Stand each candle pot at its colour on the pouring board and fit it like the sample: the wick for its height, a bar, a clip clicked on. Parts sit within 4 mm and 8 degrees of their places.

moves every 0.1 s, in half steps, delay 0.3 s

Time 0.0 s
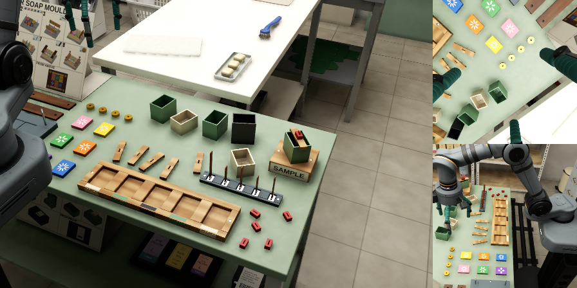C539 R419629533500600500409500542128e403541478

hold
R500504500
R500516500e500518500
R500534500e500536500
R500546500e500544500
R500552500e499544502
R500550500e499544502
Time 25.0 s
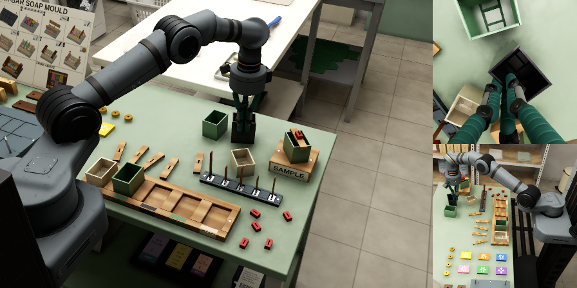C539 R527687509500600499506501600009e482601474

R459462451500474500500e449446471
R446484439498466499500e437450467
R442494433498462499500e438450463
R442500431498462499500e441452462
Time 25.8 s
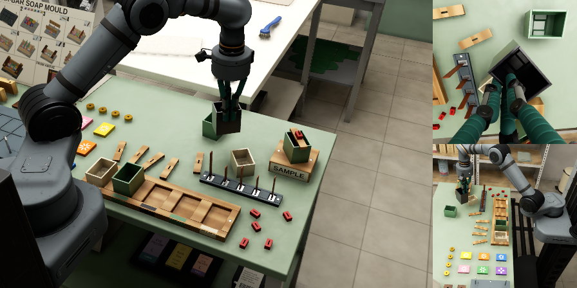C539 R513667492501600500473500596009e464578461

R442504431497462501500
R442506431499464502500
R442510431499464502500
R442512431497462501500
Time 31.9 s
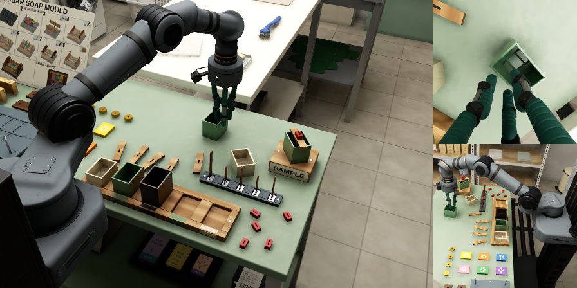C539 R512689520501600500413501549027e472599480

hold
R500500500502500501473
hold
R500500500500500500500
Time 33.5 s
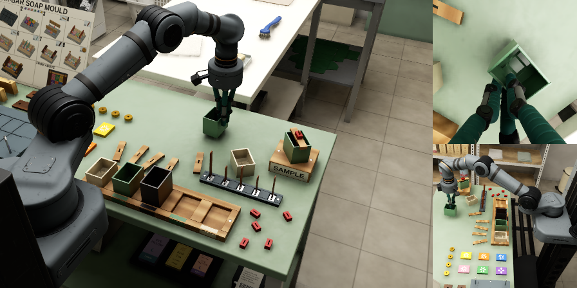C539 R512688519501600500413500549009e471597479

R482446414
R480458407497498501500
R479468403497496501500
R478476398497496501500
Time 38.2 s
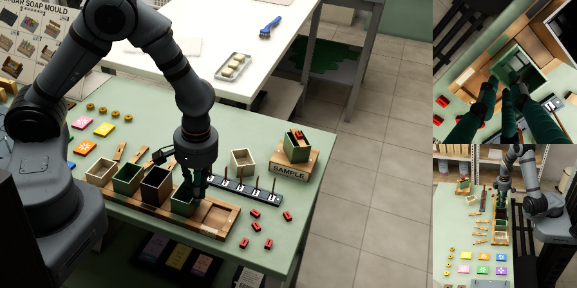C539 R494688437500600501409500540020e457568434

R572488584500466500500
R571496586500466500500
R572500584500466500500
R571506586503466499500
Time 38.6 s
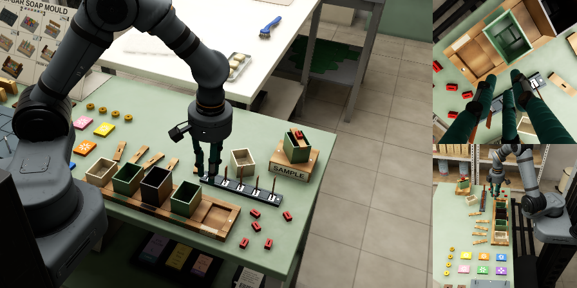C539 R506678451500600500402500521028e461569443

R572514584503466499500
R570528582503466499500
R558540569503472499500
R538546546503482497500
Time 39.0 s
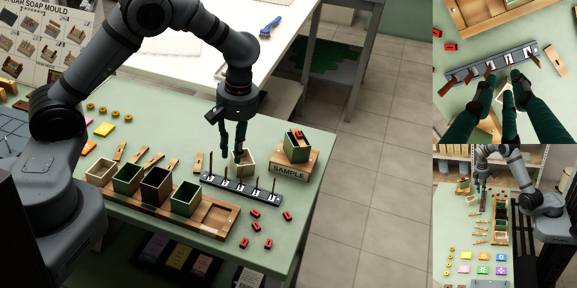C539 R521678470499600499400499495028e475578453

R520538523503492497500
R508520509
hold
hold
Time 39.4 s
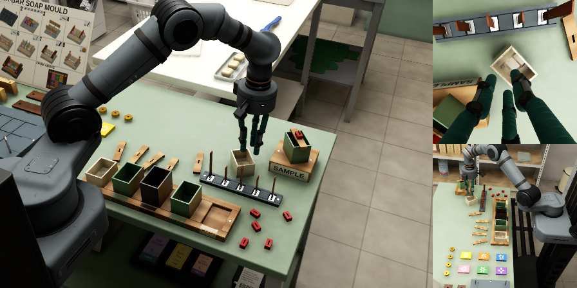C539 R531686482499600499402499479028e484586459

hold
R501518498
R503538499e505524504
R504544499e507528504
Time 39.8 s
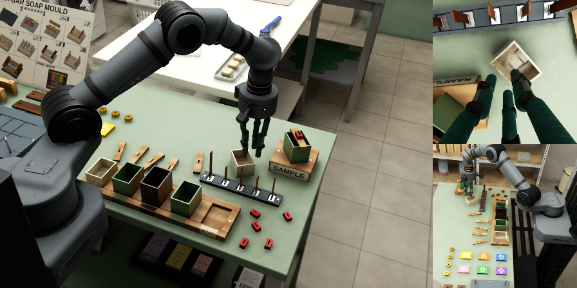C539 R532688483500600500402500478028e485588459

R502538501e505522504
R500522500e501514503
hold
hold
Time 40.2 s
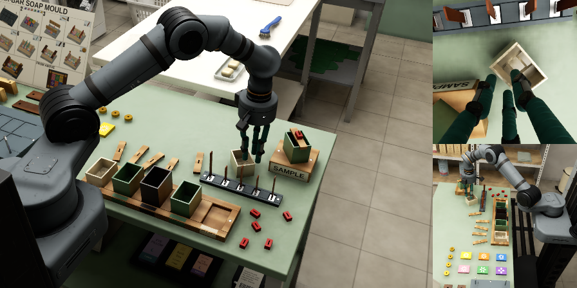C539 R533696482500600500403500478028e486593460

R500500500500498500473
hold
hold
hold
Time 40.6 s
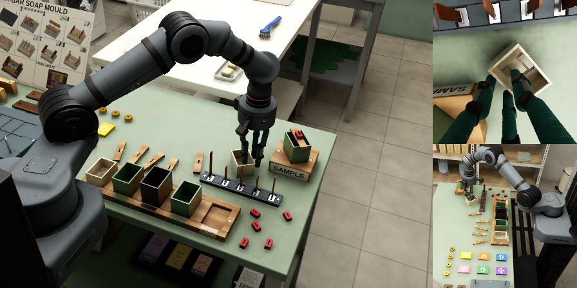C539 R532697483500600500403500478027e486594460

hold
hold
hold
hold
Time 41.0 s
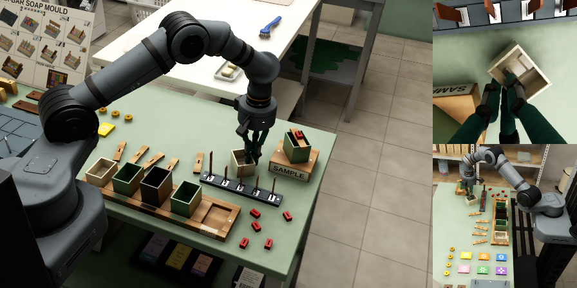C539 R533697482500600500403500477010e486594460

R500496500
R500474500
R499448497500502500500
R497420491500504500500
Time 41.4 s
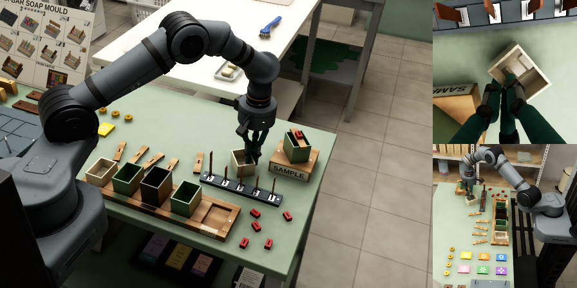C539 R532697482500600500403500477009e486594460

R494404481500506500500
R486404460499512502500
R478420438499520502500
R472452417499528502500
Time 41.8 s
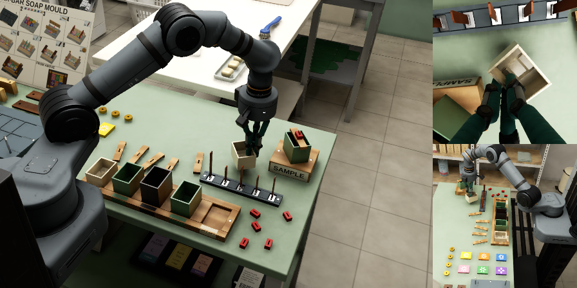C539 R532684481501600500402501479008e482584457

R464482402499534504500
R462502395499536504500
R462510395497536501500
R464518398497534501500e472490457
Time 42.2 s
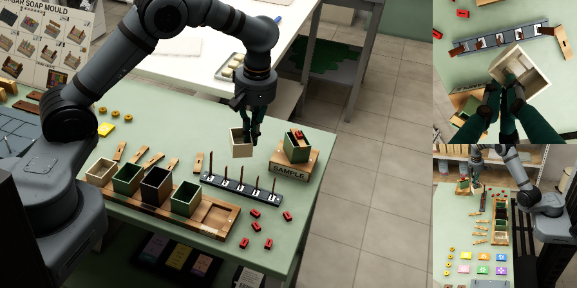C539 R528670469501600501400501492008e476574450

R465528400497532501500
R467544407497532501500
R473558420497528501500
R482564446497518501500
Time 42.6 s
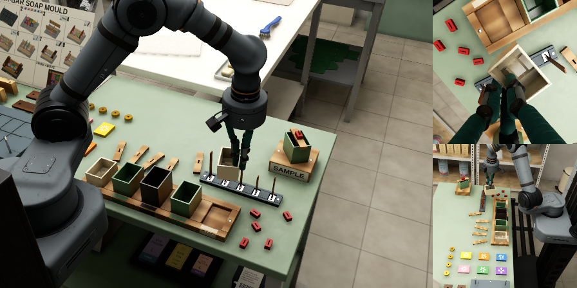C539 R519673444501600501403501522008e467569436

R488560473499508502500
R493540489499504502500
R499518497
R500506500
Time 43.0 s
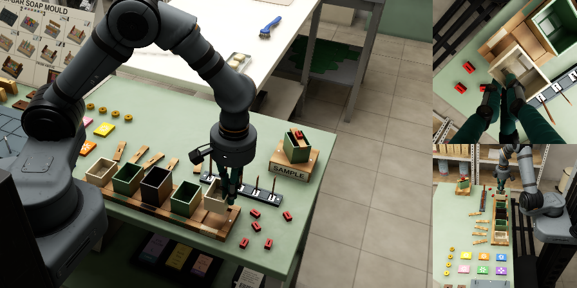C539 R514684430501600500408501538008e469571431

hold
hold
R500506500
R498512499
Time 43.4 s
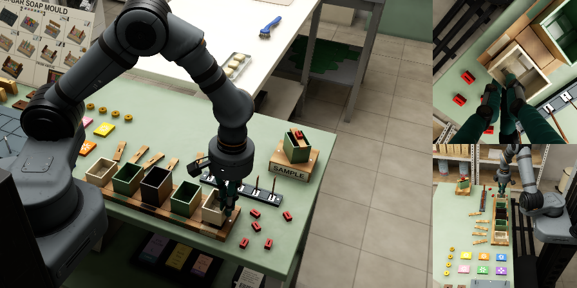C539 R513690428500600500408500540008e472574430

R498516499
R498518499
R500518500
R500516500
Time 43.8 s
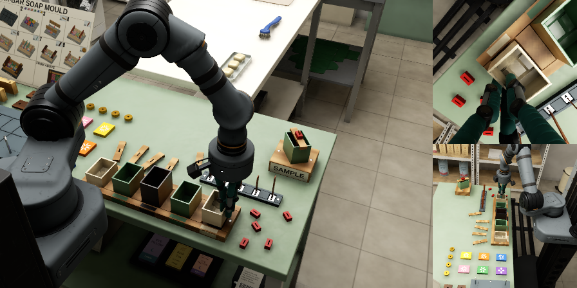C539 R513691428500600500408500540008e472575430

hold
hold
R500502500500500500512
hold
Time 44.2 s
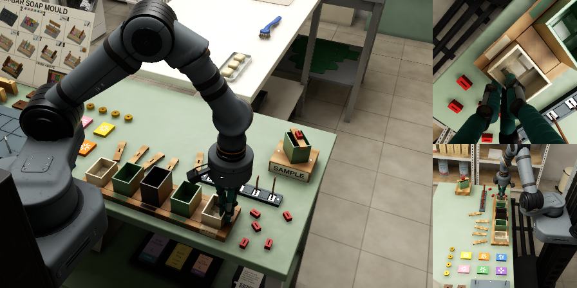C539 R513695428500600500408500540008e474577430

hold
hold
R500496500
R500476500
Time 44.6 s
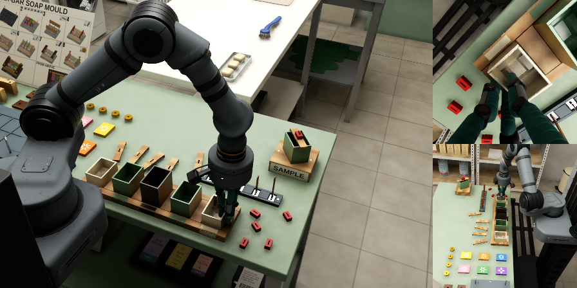C539 R513696428500600500408500540020e475577430

R502452501
R510428507500494500500
R525416519500488500500
R547428536500478500500
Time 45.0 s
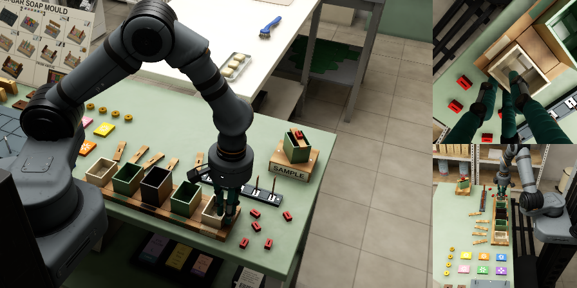C539 R513694428500600500408500540021e474576430

R566452551500468500500
R576476556499464502500
R580494557500464500500
R578504559501464498500
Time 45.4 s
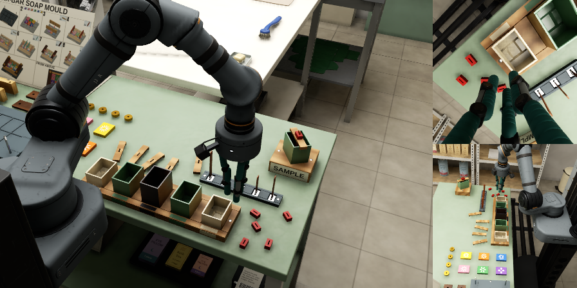C539 R519677432501600500405500531021e470569432

R573510555503464499500
R557518544503472499500
R541524528501482498500
R520516515
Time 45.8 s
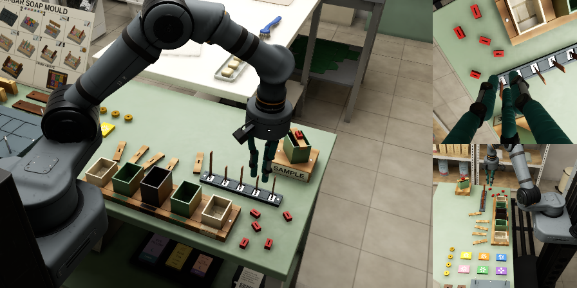C539 R537674446500600499400500501021e486577440

hold
R499500502503500499500
hold
hold
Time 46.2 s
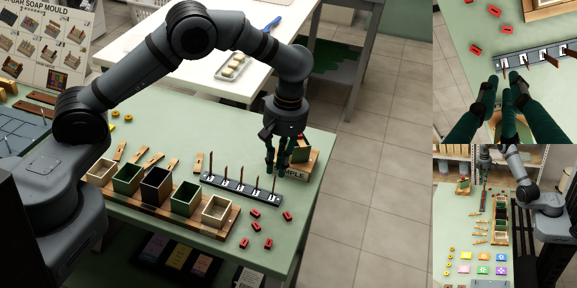C539 R545678452500600499401499489021e491581442

hold
hold
R501508498500498500500
R503516499
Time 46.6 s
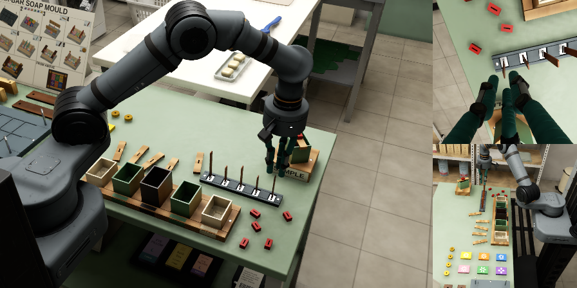C539 R545678452500600500401500489021e491581441

R500524500500498500500
R500526500
R500526500
R500524500
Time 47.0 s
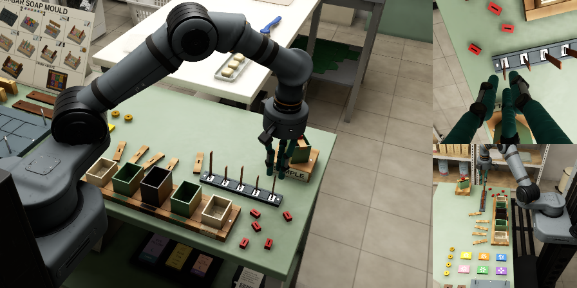C539 R545680452500600500401500488021e492582441

R500514500
hold
hold
R500500500500500500480
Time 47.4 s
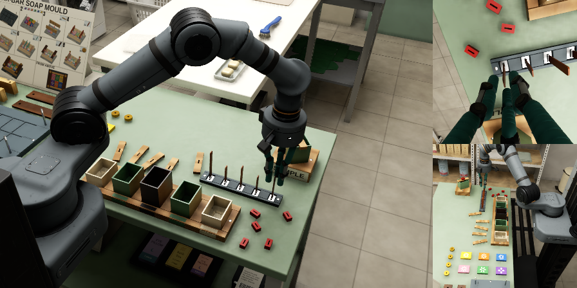C539 R545686452500600500401500488021e493585442

hold
hold
hold
hold
hold
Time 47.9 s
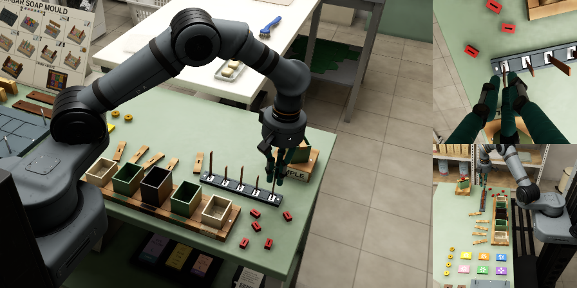C539 R545686452500600500401500488011e493585442

hold
hold
R500496500
R500478500e490494499
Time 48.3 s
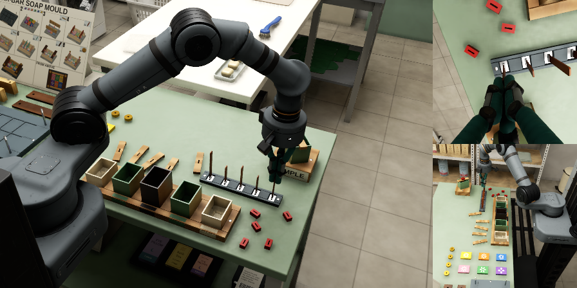C539 R545686452500600500401500488003e493585442

R496454499e484482497
R486428498e472464495
R472414495
R451418490
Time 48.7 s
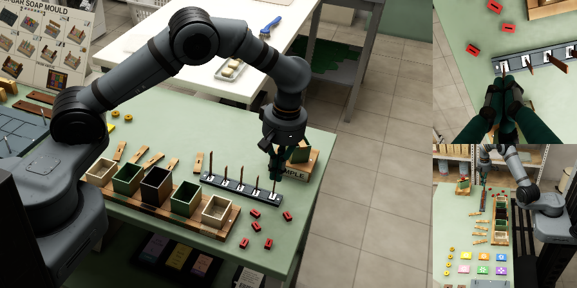C539 R545681452501600500401501488003e491583441

R433430487
R419444484
R407458482
R401472481
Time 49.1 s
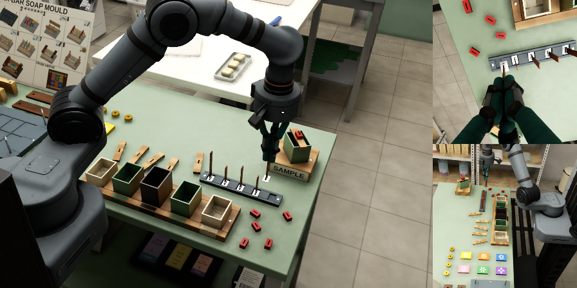C539 R535663450501600501401501488003e479571439

R401482481
R399490482
R399500482499502504500
R405522482
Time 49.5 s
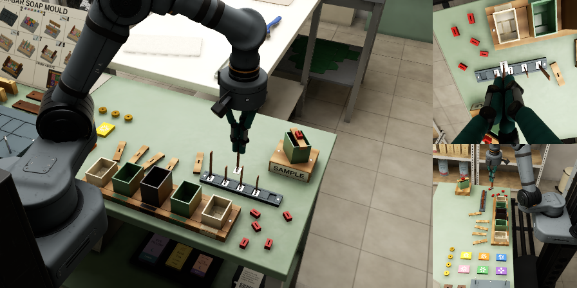C539 R517656446502600501401502488003e463563437

R419548484
R443572488497500501500
R465586493
R482578496
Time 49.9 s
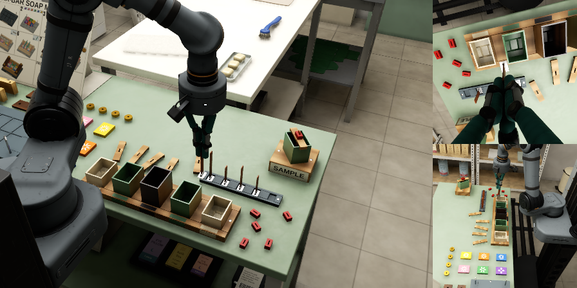C539 R495659442501600501401501489003e445557435

R492558499
R498534499
R498516499
R500506500
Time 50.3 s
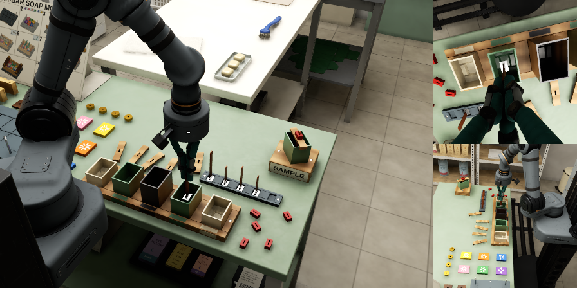C539 R489676441500600500401500489003e447559436

hold
hold
R500506500
R500514500
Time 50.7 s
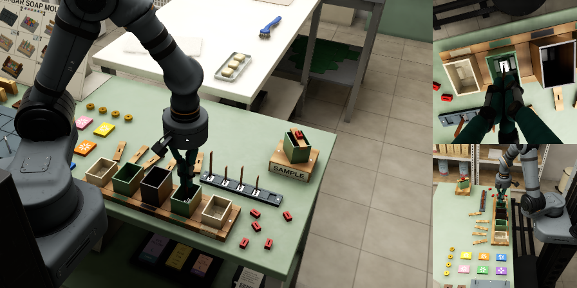C539 R488680441500600500401500489003e450561436

R500518500e508512502
R500518500e508512501
R500512500e506508502
hold
hold
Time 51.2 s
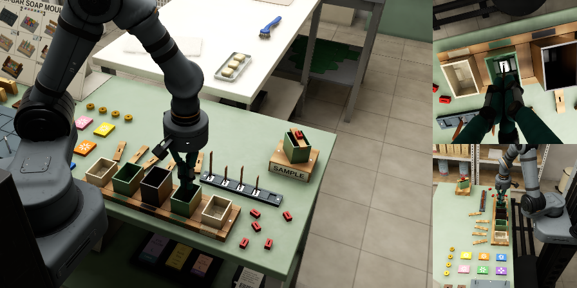C539 R488682441500600500401500489003e451562436

R500500500500500500512
hold
hold
hold
